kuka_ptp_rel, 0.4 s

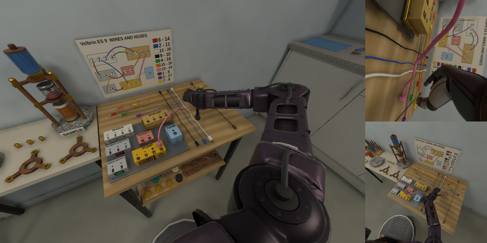R joints 81 78 -102 102 16 -45 25, 532 -459 84, 30 -71 -63, 92 39 0, 18, tips 12 18 104, 13 60 105, 5 36 62, -8 34 56, -18 33 50. Torso joints 590. Base. Head -39 47. Camera 113 -53 531, 53 -43 -73, -63 -78 0

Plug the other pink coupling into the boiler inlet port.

PTP_REL {A1 -3.07, A2 -8.19, A3 1.12, A4 -15.18, A5 3.02, A6 -3.03, A7 5.34}
GRIP(17.7)
